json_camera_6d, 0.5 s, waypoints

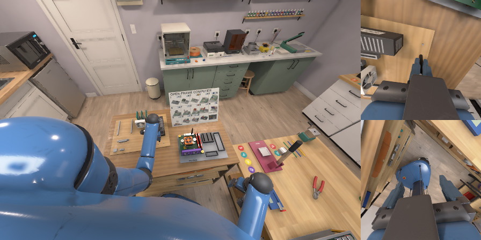R 317 384 649, 0 62 79, 82 45 -36, 94. L -161 135 889, 0 61 79, 18 78 -60, 9. Base. Head 20 52. Camera 1734, 0 -61 -79
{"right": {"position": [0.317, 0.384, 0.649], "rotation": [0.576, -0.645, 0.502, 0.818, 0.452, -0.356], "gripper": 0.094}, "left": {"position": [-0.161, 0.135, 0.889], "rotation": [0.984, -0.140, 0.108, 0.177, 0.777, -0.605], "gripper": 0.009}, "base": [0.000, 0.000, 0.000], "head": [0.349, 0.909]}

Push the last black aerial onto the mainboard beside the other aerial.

{"right": {"position": [0.318, 0.383, 0.650], "rotation": [0.576, -0.645, 0.503, 0.818, 0.452, -0.356], "gripper": 0.094}, "left": {"position": [-0.013, 0.085, 0.892], "rotation": [0.991, -0.105, 0.082, 0.133, 0.781, -0.610], "gripper": 0.000}, "base": [0.000, 0.000, 0.000], "head": [0.347, 0.909]}
